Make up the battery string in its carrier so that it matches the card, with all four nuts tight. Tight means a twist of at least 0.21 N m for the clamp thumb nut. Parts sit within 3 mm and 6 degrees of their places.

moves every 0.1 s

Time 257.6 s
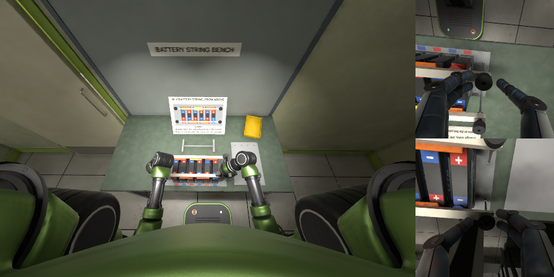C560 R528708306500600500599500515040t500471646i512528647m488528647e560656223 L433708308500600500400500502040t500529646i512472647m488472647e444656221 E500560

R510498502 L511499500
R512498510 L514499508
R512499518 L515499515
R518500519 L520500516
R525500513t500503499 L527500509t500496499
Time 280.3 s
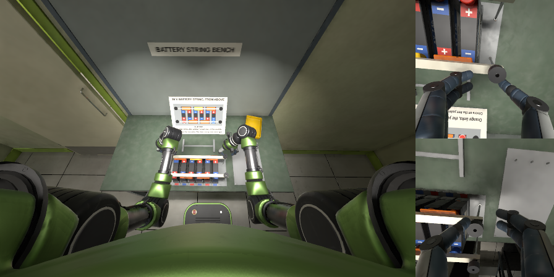C560 R535707341500600499599500516045t500466646i512528647m488528647e556658257 L441707342500600500400500502044t500533646i512472646m488472646e448658256 E500560

R528500498t500506500 L528500493
R526500482t500507500 L523500478t500494499
R514499470t500506499 L509499468t500495499
R498499465 L493499466
R482499474 L478500477
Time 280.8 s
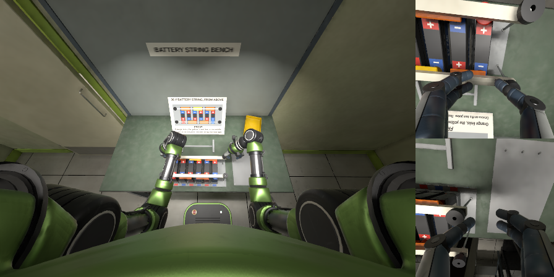C560 R540707333500600499599500515037t500474645i512528647m488528647e555659251 L444707333499600500400499502037t500526645i512472646m488472646e445659249 E500560

R472500488t500498500 L471501493t500502500
R473501506500500500500t500497501 L474502511t500503500
R479501518 L482501522t500503501
R492500525t500498500 L495500528t500503501
R503500528t500499500 L508499527
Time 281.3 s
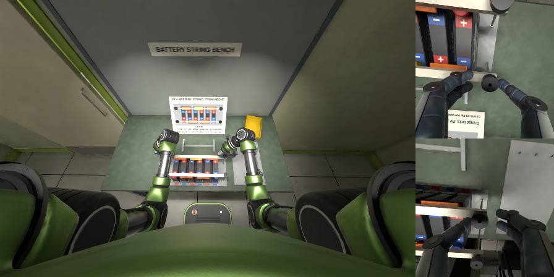C560 R532708337501600499599500516043t500469646i512528647m488528647e556659254 L437708340500600500400500502043t500532646i512472646m488472646e447659253 E500560

R517500522 L520499519
R526500512t500503499 L528499507
R529499495 L528499490
R525499481t500504499 L521498478t500497499
R512499470t500504500 L507499469
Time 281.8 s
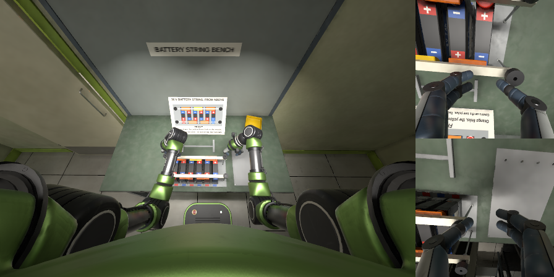C560 R541708338500600500599500515038t500473645i512528647m488528647e556658255 L447708338500600500400500503039t500528645i512472646m488472646e447658253 E500560

R497499466 L492499468t500499500
R481500474 L478500478
R472500489t500497501 L471501493t500502501
R473500506t500498500 L474501510t500502500
R479501518t500498500 L482501521t500503500
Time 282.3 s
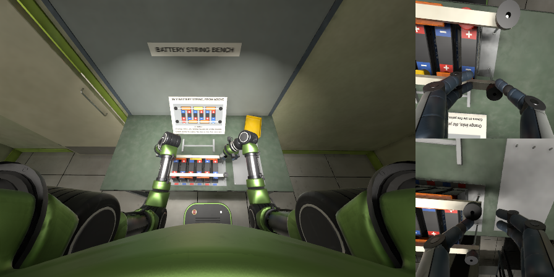C560 R534708334501600499599500515040t500472646i512528647m488528647e556659251 L438708335500600500400500502039t500528645i512472646m488472646e446659249 E500560

R491500525t500498500 L495500528
R503500528 L507500528t500501500
R517500522 L520499520t500498500
R526500512t500503499 L528499508
R528499495 L528499491t500496500
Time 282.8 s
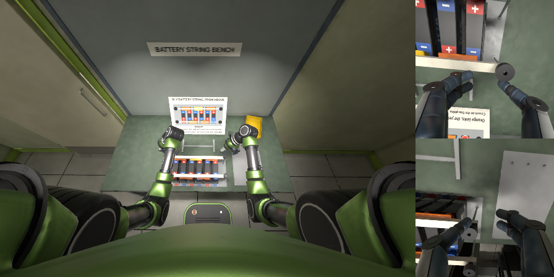C560 R537708341500600499599500515042t500469646i512528647m488528647e556658257 L443708342500600500400500502042t500531646i512472646m488472646e448658255 E500560

R525498481t500504499 L521498477
R512499470 L506498469t500497500
R497500466 L491499468
R481500475t500498501 L478500479
R472500489 L471501494t500503500
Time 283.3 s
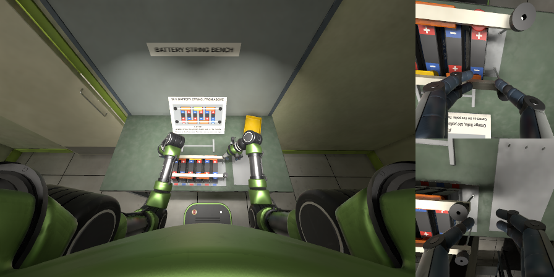C560 R538708332500600500599500515038t500473645i512528647m488528647e556659250 L442707333500600500400500502037t500526645i512472646m488472646e445659249 E500560

R473500506t500498501 L474501511
R479500517 L482501522t500504500
R491500525t500498500 L495500527
R503500528 L507500527
R517500522 L520500520t500498500
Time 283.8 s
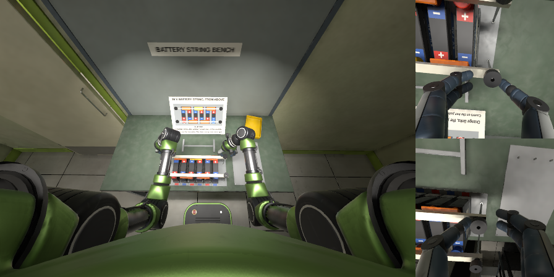C560 R533708340500600499599500516043t500468646i512528647m488528647e556658256 L439708341500600500400500502043t500532646i512472646m488472646e447659254 E500560

R526500512t500503500 L528499508t500497500
R528499495 L528498491t500496500
R525499481t500504500 L521498477
R512499470t500504499 L507499469t500497500
R497500466 L492500468
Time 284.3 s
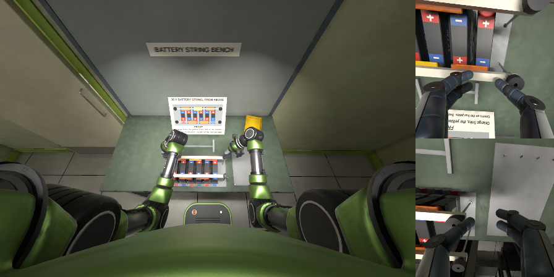C560 R541708335500600500599500515037t500475645i512528647m488528647e555659253 L446708335499600500400499502037t500526645i512472646m488472646e446659251 E500560

R481500475t500498500 L477500479
R472500489 L471501494t500503500
R473500506t500498501 L474501511
R478500516t500498501 L480501520t500504500
R483500515t500497501 L484500519t500504501
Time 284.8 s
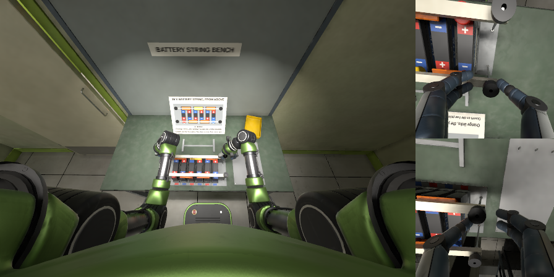C560 R532708335501600499599500516041t500470646i512528647m488528647e556659252 L437708337500600500400500502041t500530645i512472646m488472646e446659251 E500560

R486500509t500499500 L487500512
R491501501 L492500504
L496499498t500499500
Rt500501500
hold
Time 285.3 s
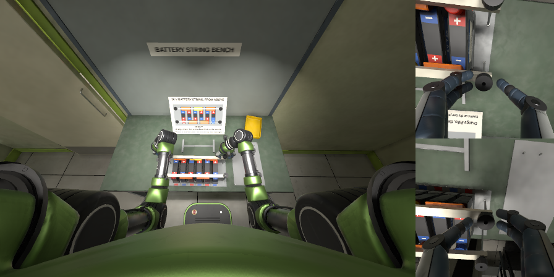C560 R529708335500600499599500515041t500470646i512528647m488528647e555659252 L434708337500600500400500502041t500530646i512472646m488472646e446659251 E500560

hold
hold
hold
hold
hold
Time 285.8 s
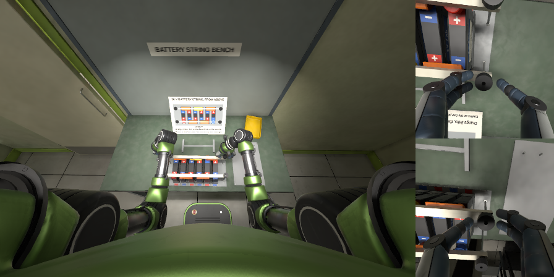C560 R529708335500600499599500515040t500471646i512528647m488528647e555659252 L434708338500600500400500502041t500530646i512472646m488472646e446659251 E500560

hold
L501499498
hold
hold
L500499499
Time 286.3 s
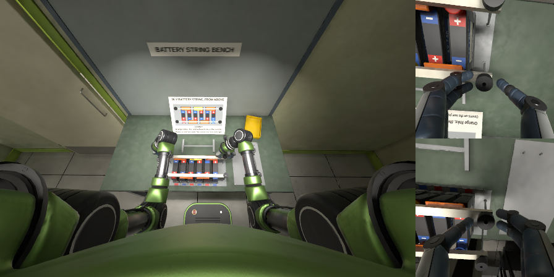C560 R529708335500600499599500515040t500471646i512528647m488528647e555659253 L434708338500600500400500502041t500530646i512472646m488472646e446659251 E500560

hold
hold
R505498499 L505498499
R510498502 L511498500
R513498510 L514498508
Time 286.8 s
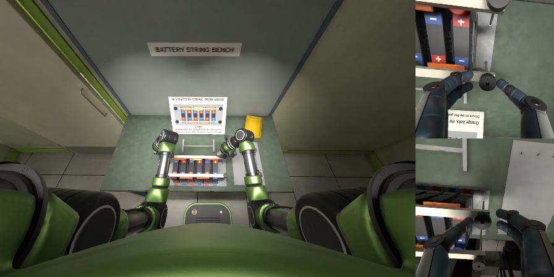C560 R531708336500600499599500515040t500471646i512528647m488528647e556659253 L436708338500600500400500502041t500530646i512472646m488472646e446659252 E500560

R513499518 L515499516
R518499519t500501499 L521500516
R525500513t500504499 L527500509t500495499
R529500498t500506499 L528500493t500494499
R526500483t500507499 L523499478t500493498
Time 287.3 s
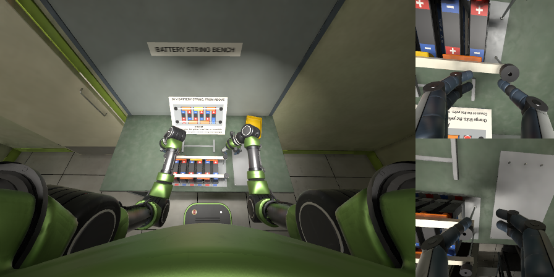C560 R540708340500600500599500515042t500469646i512528647m488528647e557658256 L446708341500600500400500502041t500530646i512472646m488472646e448658255 E500560

R513499470t500506499 L509498468t500494499
R498499465 L493499466
R482499474 L479500478
R473500489t500498500 L472501494t500502500
R473501507t500497501 L474501511t500503500
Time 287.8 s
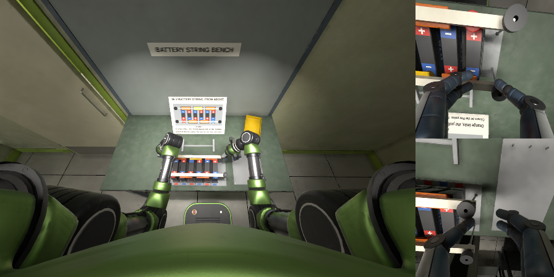C560 R536708333500600500599500515037t500474645i512528647m488528647e556659250 L440708334500600500400500502037t500526645i512472646m488472646e446659249 E500560

R479501518 L482501521t500504501
R491500526t500497501 L495500528
R503500528t500499500 L508500528
R517500523 L520499520
R526500512t500503499 L528499508
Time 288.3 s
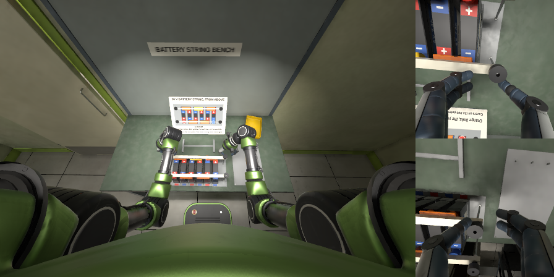C560 R535708341500600499599500515043t500468646i512528647m488528647e556658257 L441708342500600500400500502043t500532646i512472646m488472646e447658255 E500560

R529499495 L528499491t500496499
R525499481t500503499 L522498477
R511499471 L507498469
R496499467t500501500 L492500468
R481500476t500499501 L478500480
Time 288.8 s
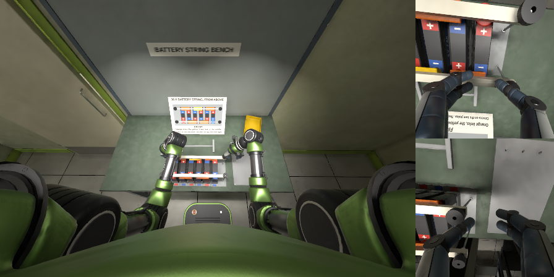C560 R540708333500600500599500515038t500474645i512528647m488528647e555659251 L445708333500600500400500502038t500527645i512472646m488472646e445659250 E500560

R472500489t500497501 L471501494
R473500506 L474501511
R479501518 L482501521t500503501
R491500526t500498500 L495500527
R503500528 L508500528
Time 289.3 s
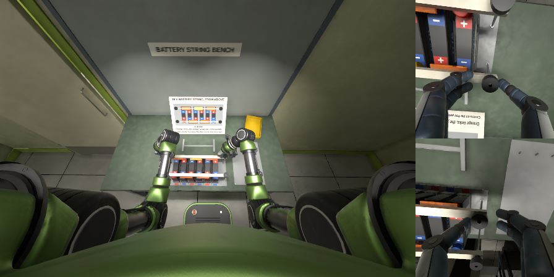C560 R532708338500600499599500516043t500468646i512528647m488528647e556659254 L437708339500600500400500502043t500532646i512472646m488472646e447659253 E500560

R516500522 L520500520
R526500512t500503500 L528499509t500496499
R529499495 L528498491
R525498481t500504500 L522498477t500496499
R512499470 L507499469t500496500
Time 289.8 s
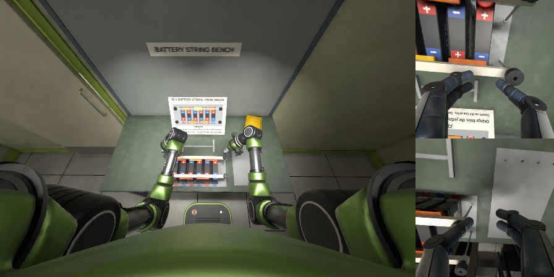C560 R541708338500600499599500515038t500473645i512528647m488528647e556658255 L447708338500600500400500502038t500527645i512472646m488472646e447658253 E500560

R496499467 L492500467
R481500476 L478500479t500501501
R472500489t500497500 L472501494t500502500
R473501506 L475501511t500502500
R478501516t500497500 L481501520
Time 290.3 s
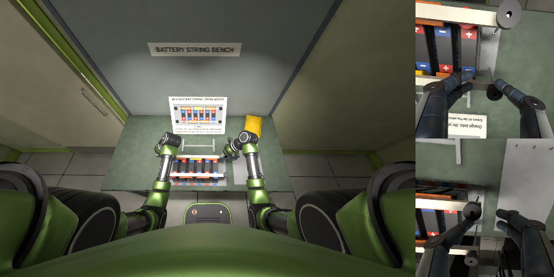C560 R534708334501600499599500516039t500472645i512528647m488528647e556659251 L438708335500600499400500502039t500528645i512472646m488472646e446659249 E500560

R483500515t500497500 L485499519t500503500
R486499509 L487499512t500501500
R491500501
Rt500501500 L496498498t500499500
Lt500499500
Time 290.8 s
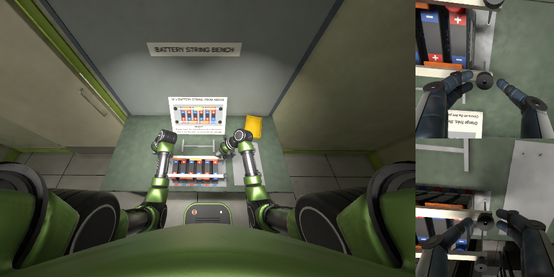C560 R529708335500600499599500515041t500470645i512528647m488528647e555659252 L434708337500600500400500502041t500530645i512472646m488472646e446659251 E500560

hold
hold
hold
hold
hold
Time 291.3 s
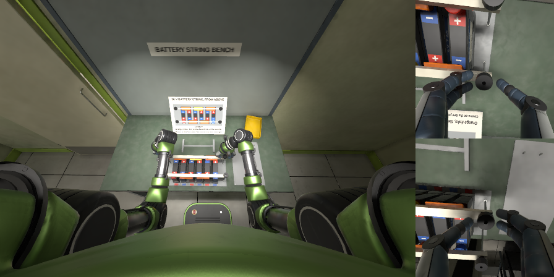C560 R529709335500600499599500515040t500471645i512528647m488528647e555659252 L434708338500600500400500502040t500529645i512472646m488472646e446659251 E500560

R505499500 L506499499
R510498502 L511499499
R512498510 L514499507
R512499518 L515500515
R518500519 L521500516
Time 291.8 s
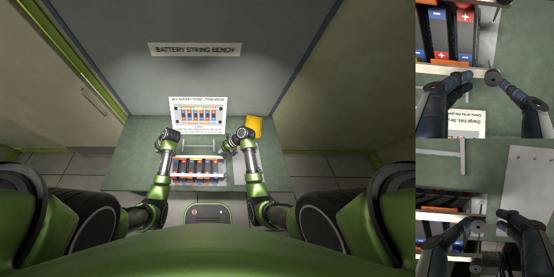C560 R532708339500600499599500515043t500468646i512528647m488528647e556658256 L438708341500600500400500502044t500533646i512472646m488472646e447659255 E500560

R525500513 L527500509t500495499
R529500498t500505500 L528500493t500494499
R526500482 L523499479t500493499
R514499470t500505499 L509498469t500494499
R498500465 L493499466
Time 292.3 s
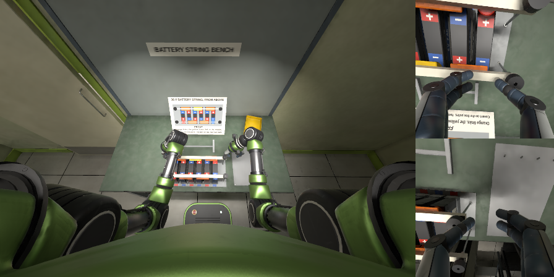C560 R541708335500600499599500515037t500474645i512528647m488528647e555658253 L446708335499600500400499502037t500526645i512472646m488472646e446659251 E500560

R481500474t500499500 L478500478
R472500489t500498501 L471501494t500502500
R473500507t500497501 L474501511t500503501
R480501518 L481501520t500504501
R491500526t500497500 L486500519t500505501
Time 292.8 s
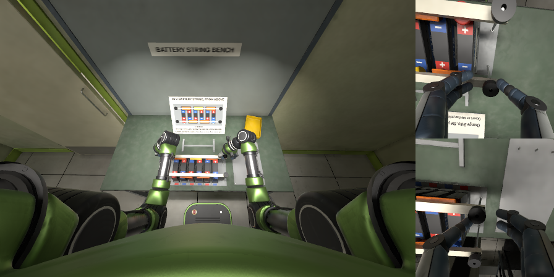C560 R532708336500600499599500516042t500469646i512528647m488528647e556659252 L437708337500600500400500502041t500530646i512472646m488472646e446659251 E500560

R503500528 L488500512
R516500523 L492499504
R525500511t500503499 Lt500499500
R528499495t500504499
R525498481
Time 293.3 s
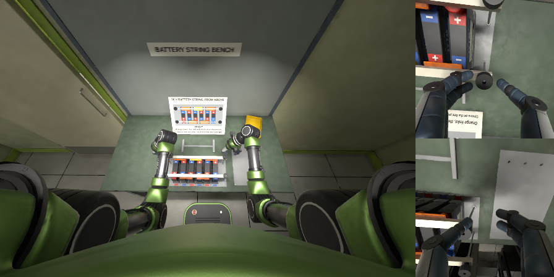C560 R540708341500600500599500515041t500470645i512528647m488528647e556658257 L434708337500600500400500502041t500530646i512472646m488472646e446659250 E500560

R514499469 L500499498
R500500463
R482500471
R469500486t500498501
R465499506
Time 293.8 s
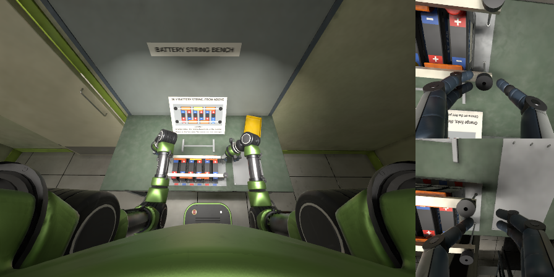C560 R535708331500600500599500515040t500472645i512528647m488528647e556659248 L434708338500600500400500502040t500529646i512472646m488472646e446659252 E500560

R469499519
R480499518
hold
hold
hold
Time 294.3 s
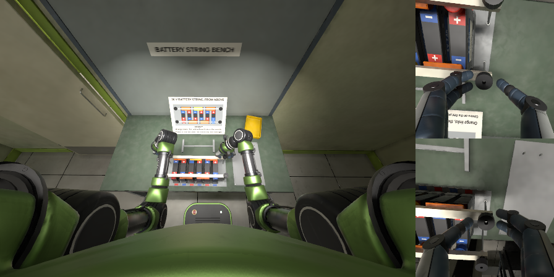C560 R529708335500600499599500515040t500471646i512528647m488528647e555659252 L434708338500600500400500502040t500529646i512472646m488472646e446659251 E500560

hold
hold
R506500500
R511500502
R513500509
